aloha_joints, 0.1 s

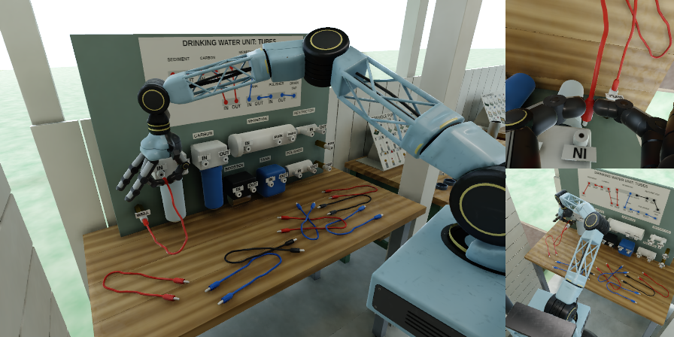R joints 10 61 67 78 -62 73 -28, 813 322 244, 12 -1 -99, 5 100 0, 8, tips 0 -17 157, 30 120 161, 0 14 158, -30 126 155. Torso joints 535. Base. Camera 8 627 636, 71 -58 -39, -64 -76 -3
[0.175, 1.064, 1.168, 1.357, -1.087, 1.280, -0.492, 0.05, 0.000, -0.017, 0.157, 0.030, 0.120, 0.161, 0.000, 0.014, 0.158, -0.030, 0.126, 0.155, 0.535, 0.000, 0.000, 0.000]

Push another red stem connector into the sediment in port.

[0.179, 1.066, 1.169, 1.355, -1.091, 1.274, -0.504, 0.00, 0.000, -0.002, 0.148, 0.030, 0.125, 0.155, 0.000, -0.009, 0.144, -0.030, 0.126, 0.155, 0.535, 0.000, 0.000, 0.000]
